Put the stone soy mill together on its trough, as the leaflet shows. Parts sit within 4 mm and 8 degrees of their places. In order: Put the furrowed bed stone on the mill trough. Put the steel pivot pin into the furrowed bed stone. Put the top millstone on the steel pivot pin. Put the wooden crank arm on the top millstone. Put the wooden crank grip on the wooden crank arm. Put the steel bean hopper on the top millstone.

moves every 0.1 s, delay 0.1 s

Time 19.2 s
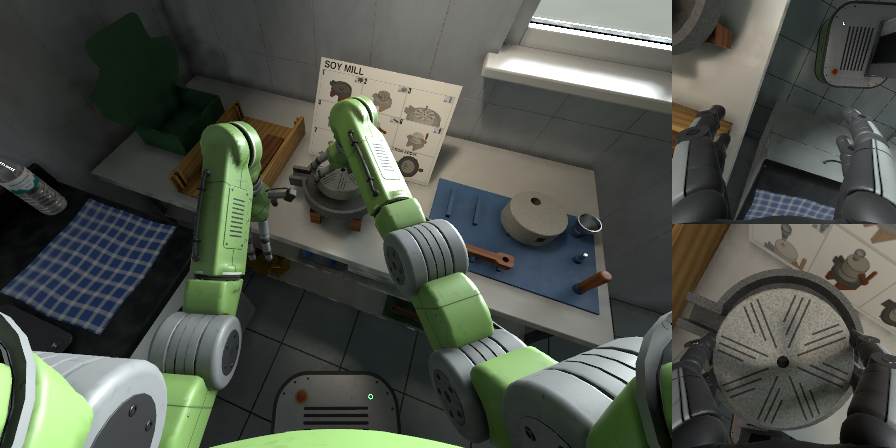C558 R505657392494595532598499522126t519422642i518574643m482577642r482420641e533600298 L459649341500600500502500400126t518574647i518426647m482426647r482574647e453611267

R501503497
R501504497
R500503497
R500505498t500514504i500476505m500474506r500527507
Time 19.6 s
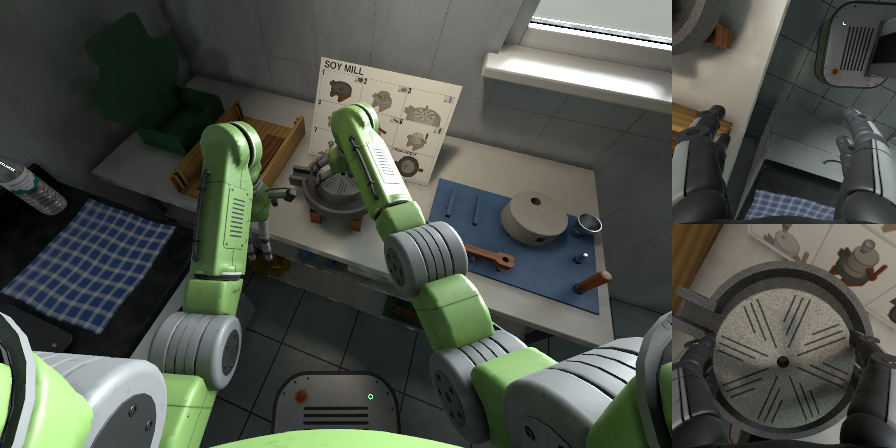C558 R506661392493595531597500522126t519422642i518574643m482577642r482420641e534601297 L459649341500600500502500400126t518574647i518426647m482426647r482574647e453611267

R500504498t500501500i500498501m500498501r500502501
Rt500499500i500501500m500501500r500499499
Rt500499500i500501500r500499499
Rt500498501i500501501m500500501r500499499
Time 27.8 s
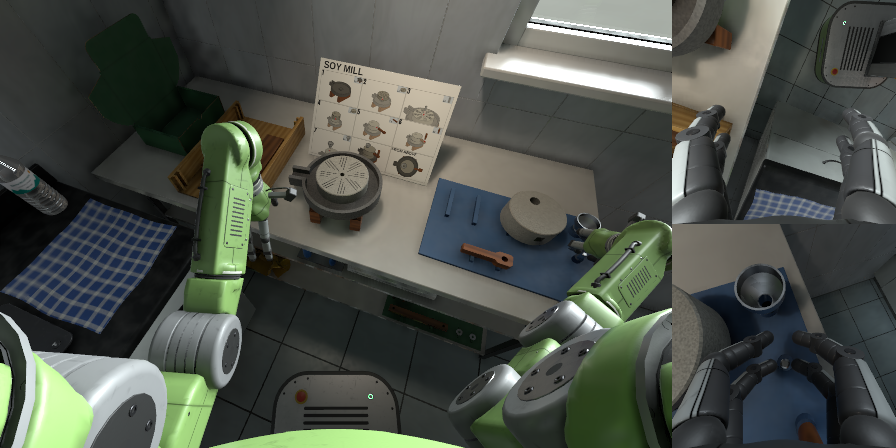C558 R668676342534585542578500438018t519482646i518516645m482516645r482484645e585614271 L458649342500600500502500400126t518574647i518426647m482426647r482574647e453611269

hold
Rt500501501i500501502m500500502r500499502
Rt500504500i500496500m500496500r500504500
Rt500505500m500495500r500505500
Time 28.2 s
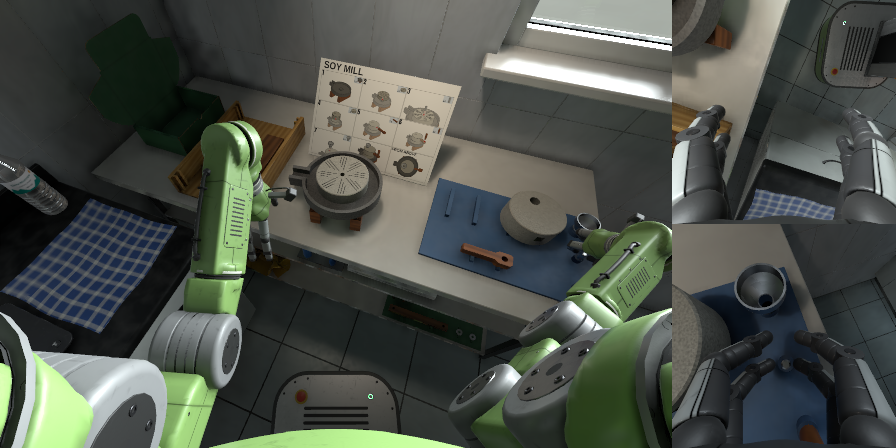C558 R668676342533584542578500438022t519481647i518519647m482518647r482481647e585615271 L458649342500600500502500400126t518574647i518426647m482426647r482574647e453611269

Rt500505500i500494500m500494500r500506500
Rt500505500i500495500m500495500r500505500
Rt500505500i500495500m500494500r500505500
Rt500505500i500495500m500499499r500501500
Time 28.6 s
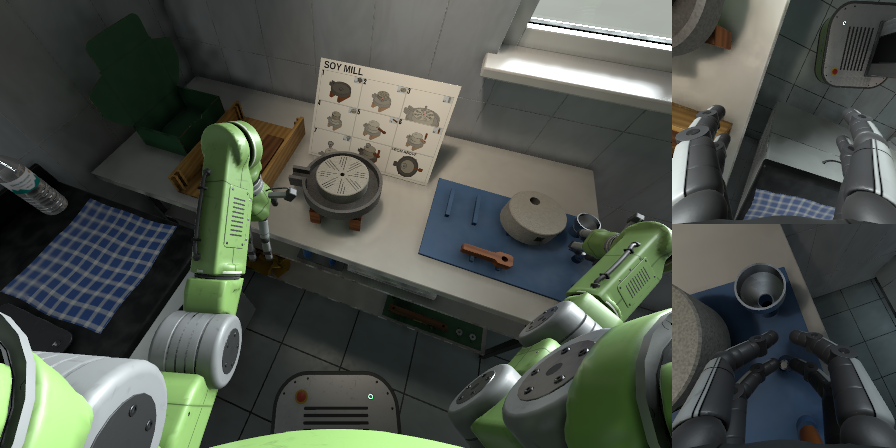C558 R668676342533584542578500438009t519488647i518513647m482513647r482487647e585615271 L458649342500600500502500400126t518574647i518426647m482426647r482574647e453611269

Rt500505500i500495500
Rt500505500i500495500
Rt500501500i500498499m500497499r500504499
Rt500503498i500494497m500491497r500509497
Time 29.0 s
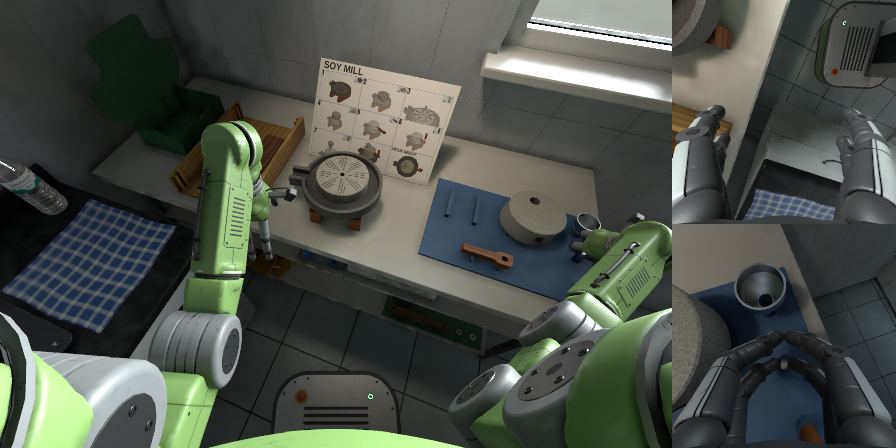C558 R668676342533584542578500438000t519493647i518508647m482513647r482487647e585615271 L458649342500600500502500400126t518574647i518426647m482426647r482574647e453611269

Rt500506496i500490494m500486495r500514494
Rt500508496i500488494m500485494r500515494
Rt500501499i500497499m500494498r500506498
Rm500494498r500506498
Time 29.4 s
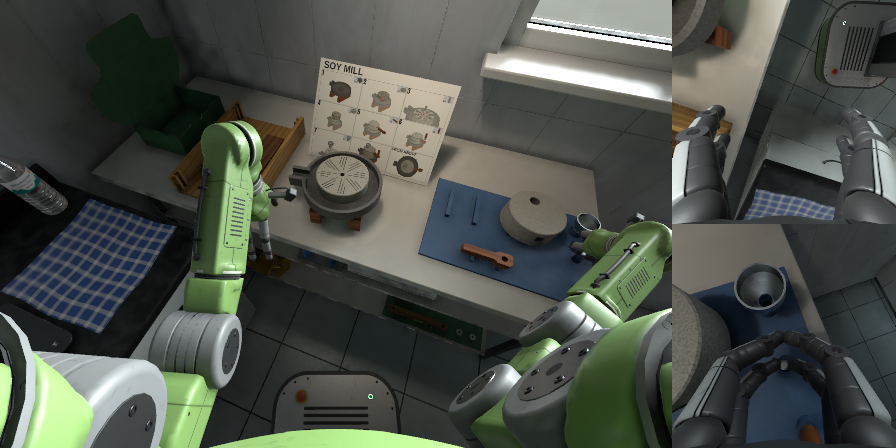C558 R668676342533584542578500438000t519494646i518506645m482512647r482489647e585615271 L458649342500600500502500400126t518574647i518426647m482426647r482574647e453611269

R499497499i500498499
R499490499
R499481500
R496470501
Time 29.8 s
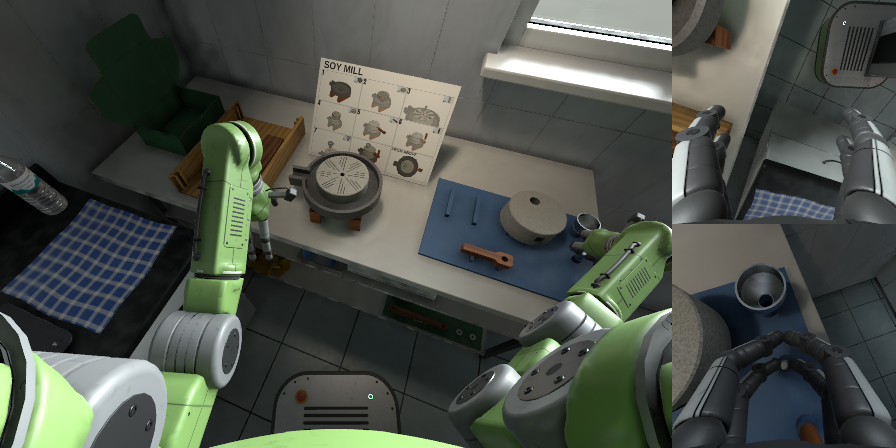C558 R668675342533584542578500438000t519493646i518507646m482512647r482488647e585614271 L458649342500600500502500400126t518574647i518426647m482426647r482574647e453611269

R490463504500499500500i500497499
R479460511500497500500
R469460518500496500500
R459466522500494500500
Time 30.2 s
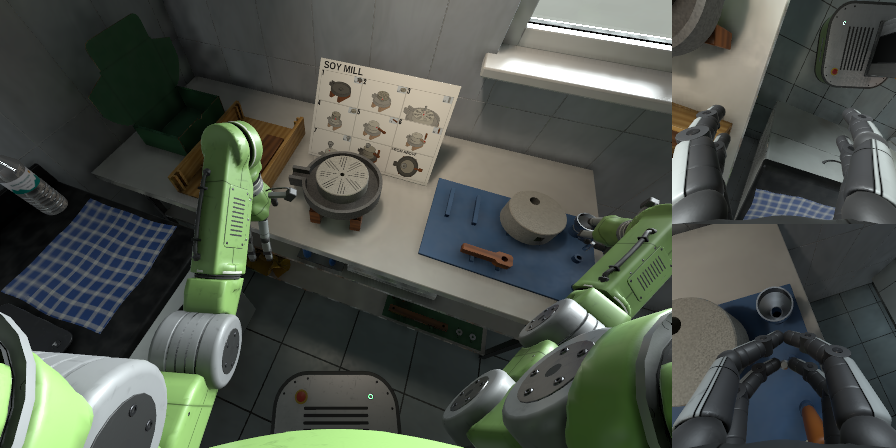C558 R664661344533584543579500439000t519493646i518507646m482512647r482488647e582611270 L458649342500600500502500400126t518574647i518426647m482426647r482574647e453611269

R454473525500493500500
R450480526500492501500
R449484526500491501500
R448489525499490501500e484505503 Le500499501
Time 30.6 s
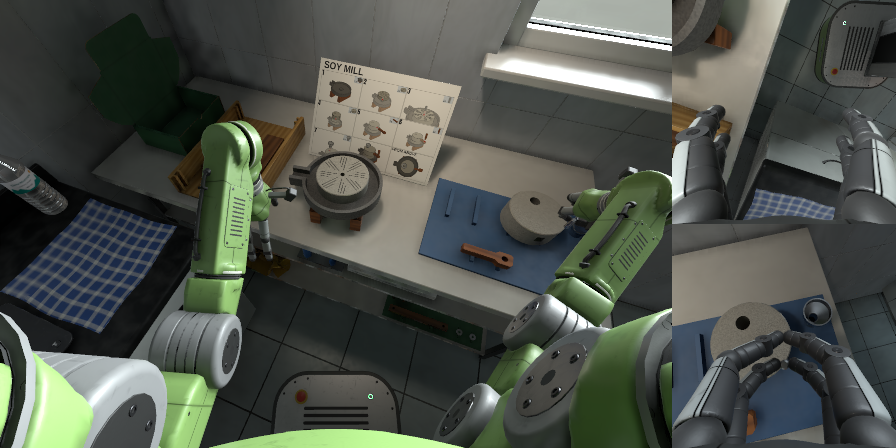C558 R646650354529584546584500446000t519493646i518507646m482512647r482488647e575608271 L458649342500600500502500400126t518574647i518426647m482426647r482574647e453611269

R447491524500491500500e485507504 Le500498500
R446493524500491500500e485506503 Le500498500
R445493523500491501500
R445496522500491501500
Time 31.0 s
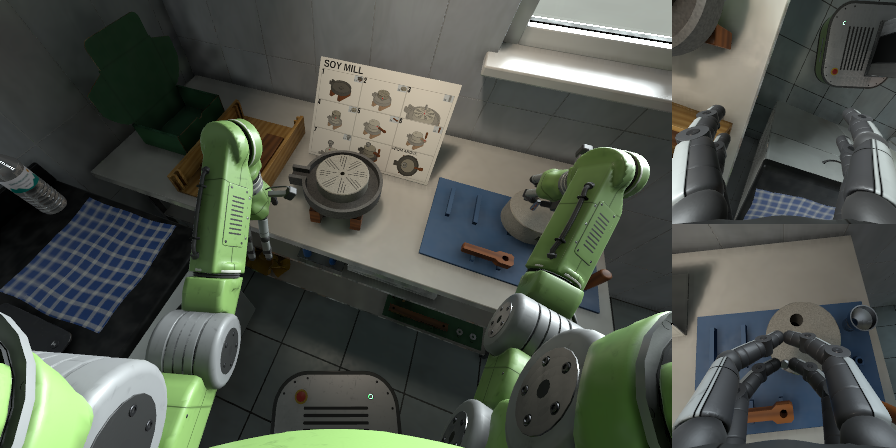C558 R625645365524584549590499457000t519493646i518507646m482512647r482488647e568609272 L458648342500600500502500400126t518574647i518426647m482426647r482574647e453610269

R445496521500491501500
R445496520500490501500
R444496519500491501500
R444496518500491500500
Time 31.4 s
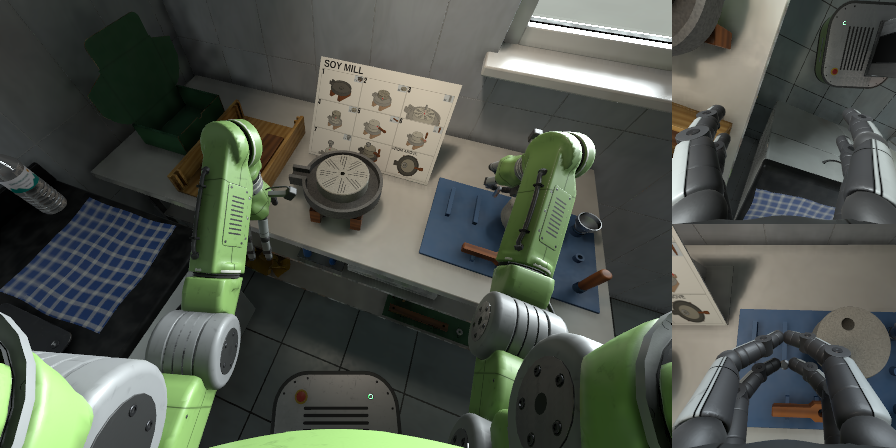C558 R602644374517584551595500469000t519493646i518507646m482512647r482488647e562608273 L458648342500600500502500400126t518574647i518426647m482426647r482574647e453610269

R444495517500491500500
R444495515500491501500
R444496515500491501500
R444496514501491501500
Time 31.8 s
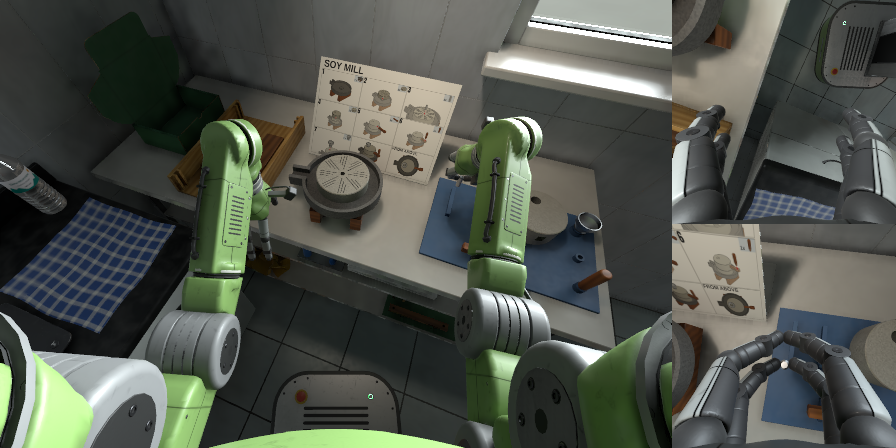C558 R582642381512585552598499480000t519493646i518507646m482512647r482488647e556607275 L458648342500600500502500400126t518574647i518426647m482426647r482574647e453610269

R444495513501491500500
R444495512500491500500
R443495511500491501500
R443496510500491501500
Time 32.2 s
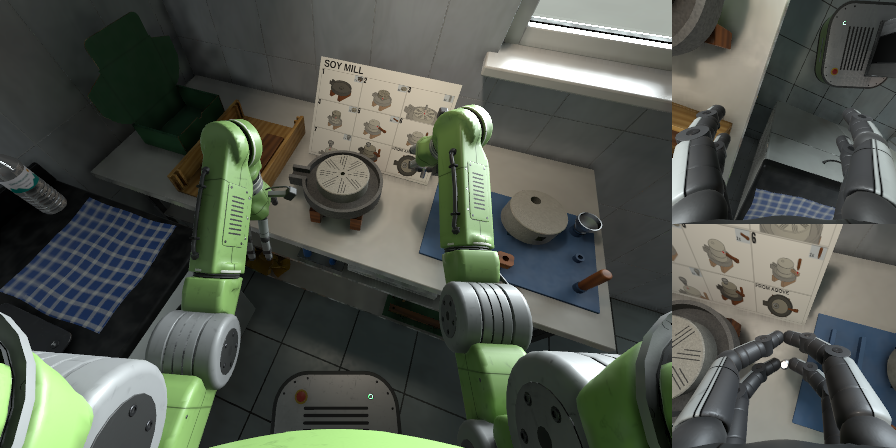C558 R555641388504584553600499494000t519493646i518507646m482512647r482488647e551606279 L459648342500600500502500400126t518574647i518426647m482426647r482574647e453610268

R443496509500491501500
R443495508500491501500
R443496507500492501500
R445498506500493500500
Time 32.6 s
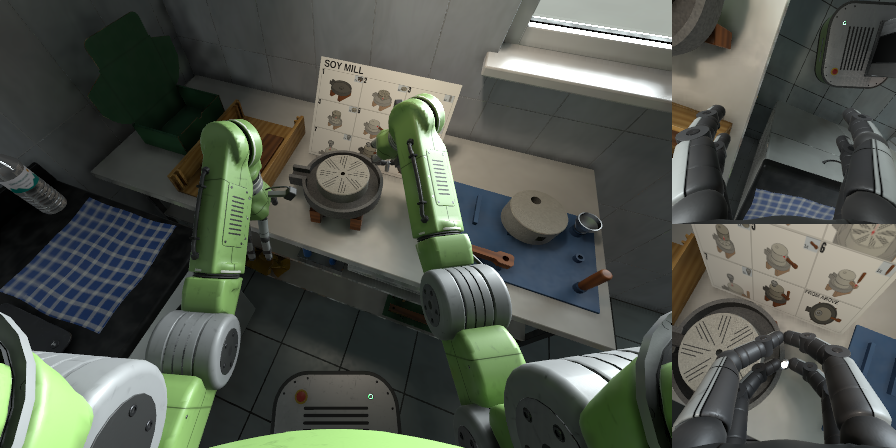C558 R531640392497585553600500506000t519493646i518507646m482512647r482488647e544604284 L459648342500600500502500400126t518574647i518426647m482426647r482574647e453610268

R449501505501495500500
R458505503501497501500
R468508502500498501500
R481510500
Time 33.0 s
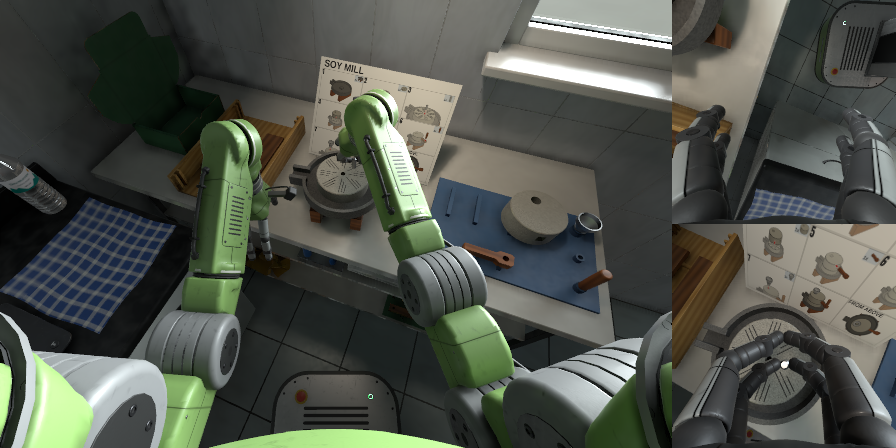C558 R510640394493585553599500513000t519493646i518507646m482512647r482488647e537602288 L459648342500600500502500400126t518574647i518426647m482426647r482574647e453610268

R491509499
R498506499
hold
hold
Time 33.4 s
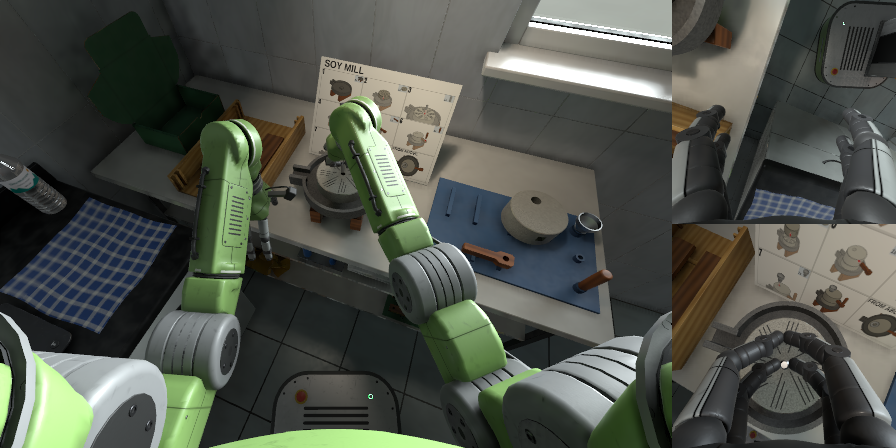C558 R505644395492585552599500514000t519493646i518507646m482512647r482488647e535602290 L459648342500600500502500400126t518574647i518426647m482426647r482574647e453610268

hold
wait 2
R501500498
R502500498
hold
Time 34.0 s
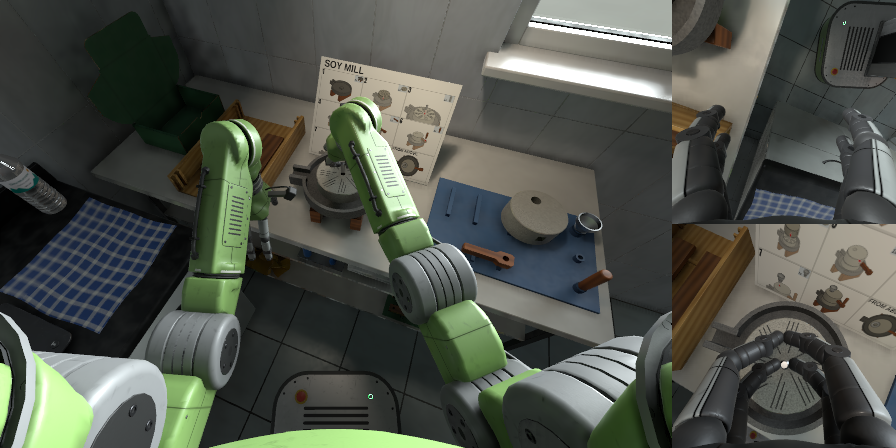C558 R505644394492585552599500514000t519493646i518507646m482512647r482488647e535603289 L459648342500600500502500400126t518574647i518426647m482426647r482574647e453610268

hold
hold
R500503499501500500500
R500508498
R501511498
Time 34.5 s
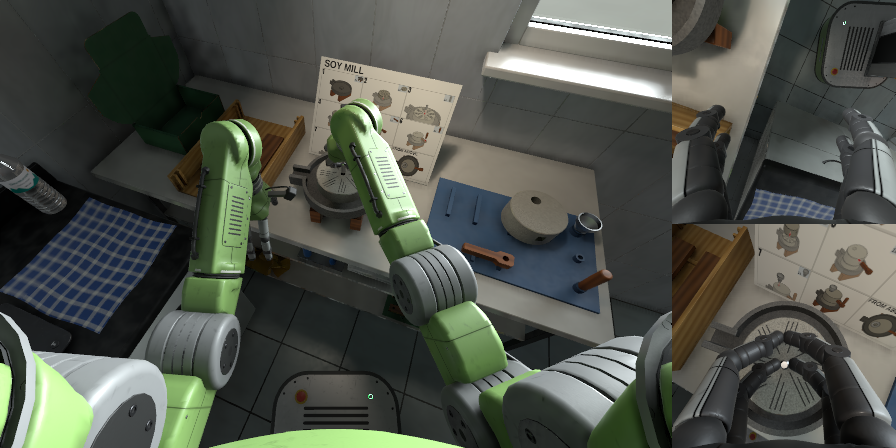C558 R505645394492585553599500514000t519493646i518507646m482512647r482488647e535603289 L459648342500600500502500400126t518574647i518426647m482426647r482574647e453610268

R501510499
R501509499
R501507499
R500504499
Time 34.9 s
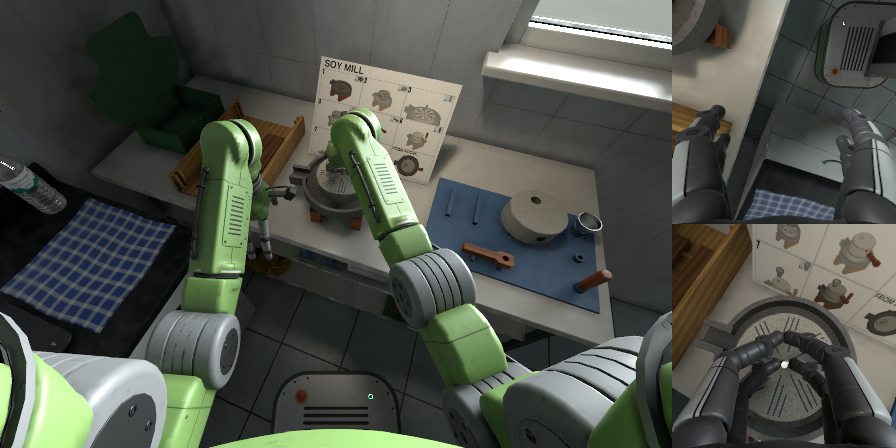C558 R505650394492584553599500514000t519493646i518507646m482512647r482488647e535605289 L459648342500600500502500400126t518574647i518426647m482426647r482574647e453610268

hold
hold
R501499499
hold
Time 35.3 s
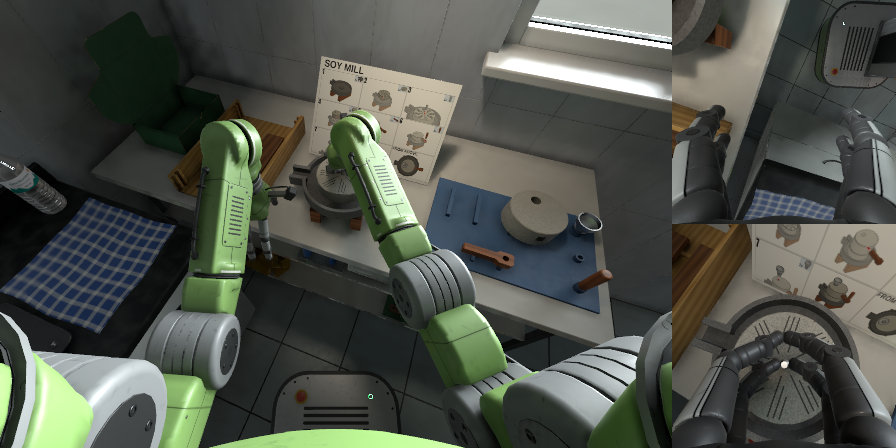C558 R505650394492584553599500514000t519493646i518507646m482512647r482488647e535605288 L459648342500600500502500400126t518574647i518426647m482426647r482574647e453610268

Rt500499500i500501499m500497498r500503498
Rt500492500i500507500m500502499r500497499
Rt500489501i500512501m500506500r500493500
Rt500490501m500506500r500493500
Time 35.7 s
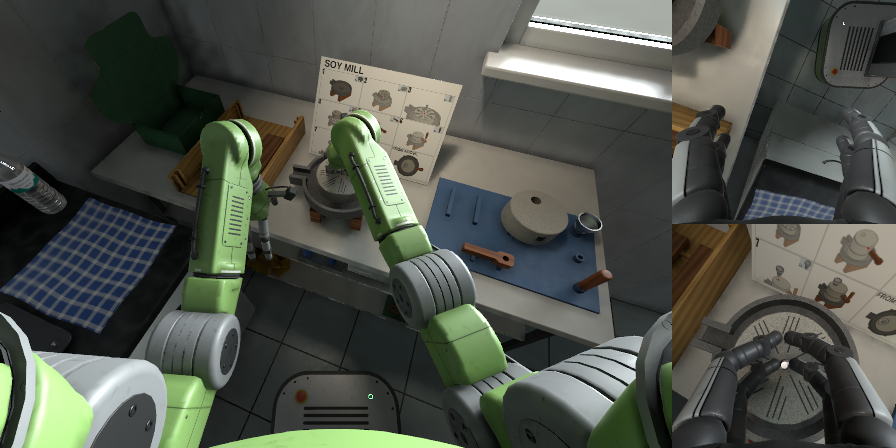C558 R505650394492584553599500514005t519489646i518510645m482513646r482487646e535605288 L459648342500600500502500400126t518574647i518426647m482426647r482574647e453610268

hold
Rr500498500
hold
R500498498t500498500i500503500m500502500r500498500
R501489496t500492500i500508500m500508500r500492500
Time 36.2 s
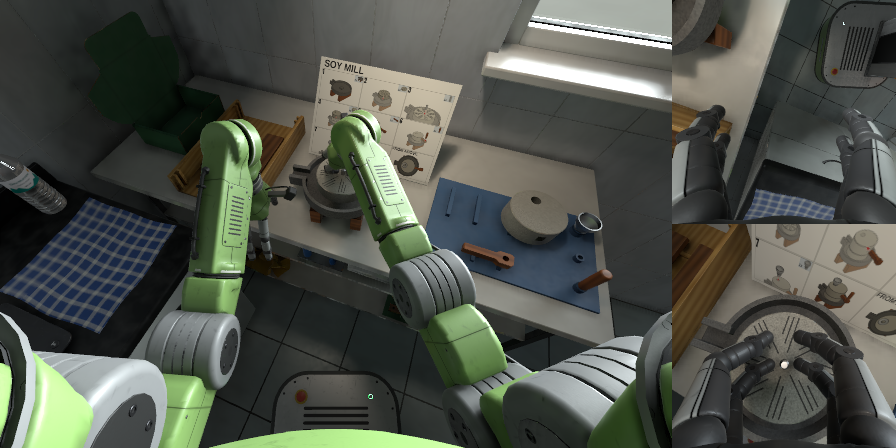C558 R505650394492584553599500514021t519481647i518519647m482519647r482481647e535605288 L459648342500600500502500400126t518574647i518426647m482426647r482574647e453610268

R504480492t500487500i500513500m500513500r500487500
R517475488500501501500t500483500i500517500m500517500r500483500
R533478485499503501500t500483500i500518500m500518500r500482500
R546485486498507501500t500482500i500519500m500519500r500482500
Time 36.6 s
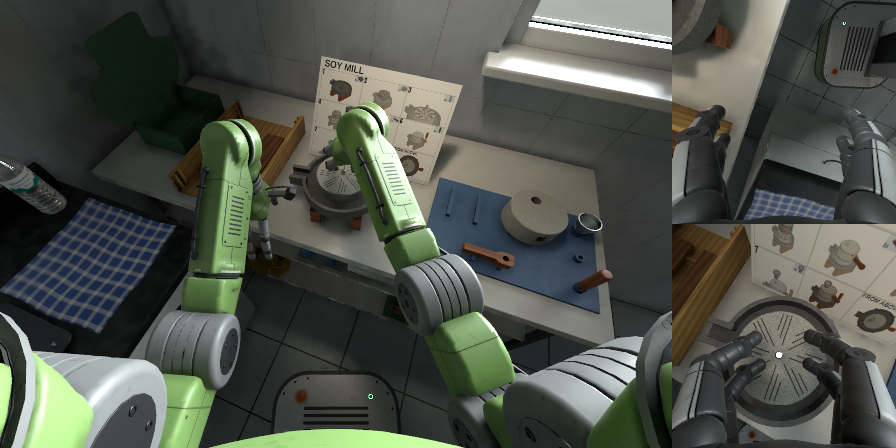C558 R510643391492584553599501513051t519466647i518533647m482533647r482467647e537604286 L459648342500600500502500400126t518574647i518426647m482426647r482574647e454610268

R552494487496510501500t500482500i500519500m500519500r500481500
R554501489495512501500t500482500i500519500m500519500r500481500
R555504490495513501500t500482499i500519499m500519499r500481499
R555506490495514501500t500483499i500518499m500519499r500482499
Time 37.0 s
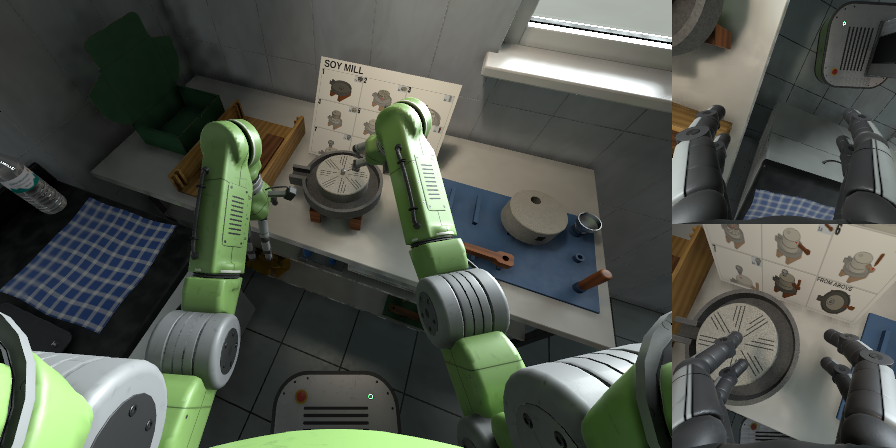C558 R528641387497586551600503502091t519446647i518553647m482553647r482447647e544603281 L459648342500600500502500400126t518574647i518426647m482426647r482574647e453610269

R554505490495514501500t500483498i500518498m500518498r500482498
R554505489495514501500t500483495i500518495m500518495r500482495
R554505489495514502500t500484492i500518491m500517491r500482491
R554506490495514502500t500483489i500518489m500518489r500482489
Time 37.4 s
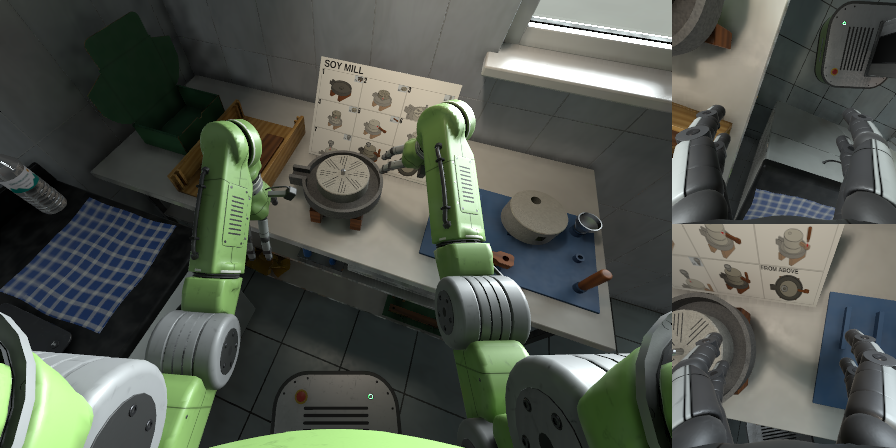C558 R553644382505590543598505480126t519421644i518578644m482578644r482422644e550603279 L459648342500600500502500400126t518574647i518426647m482426647r482574647e453610268

R554505490496513501500t500487491i500513491m500513491r500487491
R553505490496513501500
R553504490496514501500
R554505490495514501500
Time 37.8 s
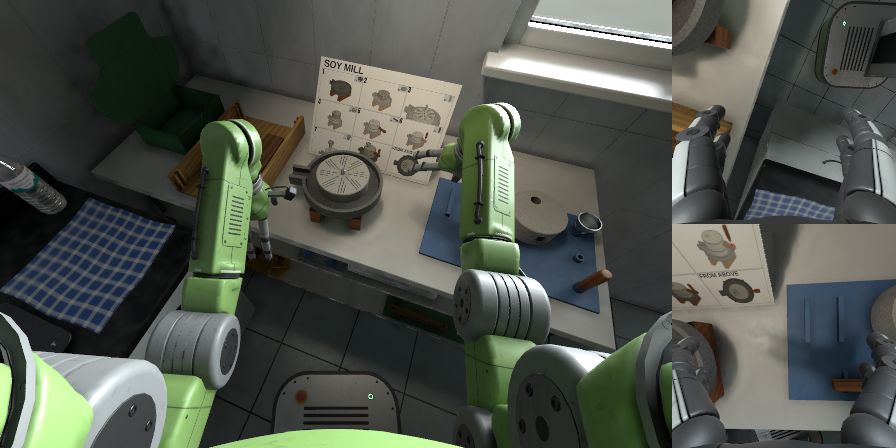C558 R576646378509593536592506461126t519406633i518593634m482593634r482407634e556602280 L458648342500600500502500400126t518574647i518426647m482426647r482574647e453610268

R553505490495514501500
R553505490495513501500
R553505490496513501500
R553505490496514501500
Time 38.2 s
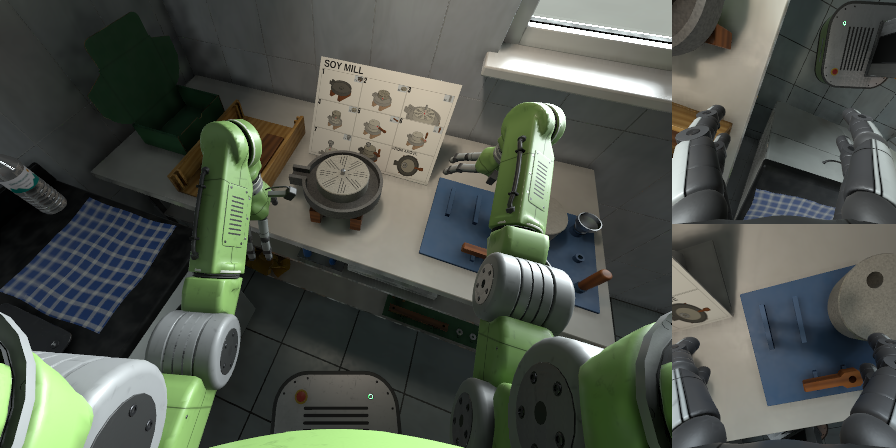C558 R595648375513595528584505446126t519405633i518594634m482594634r482406634e563599284 L458648342500600501502501400126t518574647i518426647m482426647r482574647e453610268

R553504490496514501500
R554505490495513501500
R553506490496513501500
R549508491497511500500
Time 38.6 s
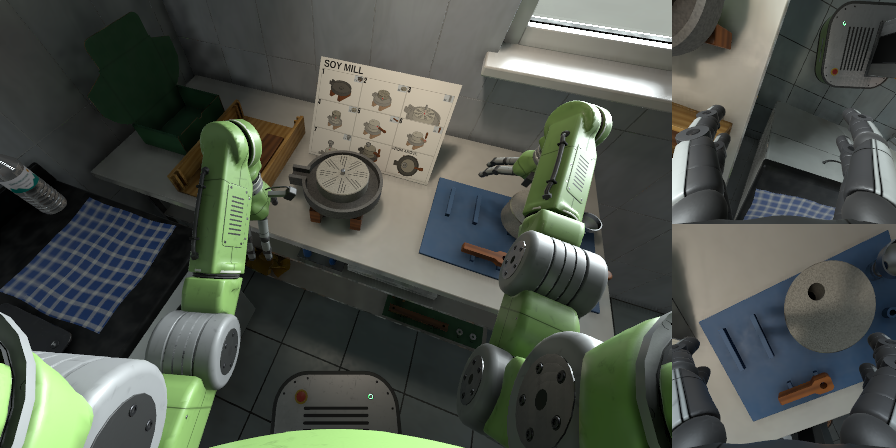C558 R621651370515597518570502429126t519406633i518594634m482594634r482406634e573596290 L458648342500600501502501400126t518574647i518426647m482426647r482574647e453610268

R543511492498508500500
R534513494499504499500
R524515495499502499500
R513513498500501499500
